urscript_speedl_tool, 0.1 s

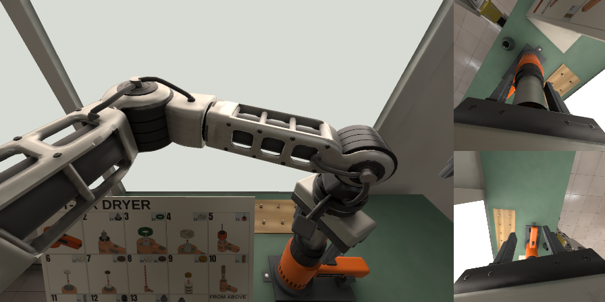R 414 230 211, 0 100 0, 30 0 -95, 54. L 164 351 178, 0 100 0, -43 0 90, 63. Base. Head 9 37. Camera 1363, 0 61 80, 100 0 0

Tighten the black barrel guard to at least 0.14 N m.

speedl(in_tool([0.000, 0.000, 0.000, 0.00, 0.00, 0.00]), a=5) # right
rq_move(130) # right
speedl(in_tool([0.000, 0.000, 0.000, 0.00, 0.00, 0.00]), a=5) # left
rq_move(109) # left
set_base([0.000, 0.000, 0.00])
set_head([0.00, 0.00])
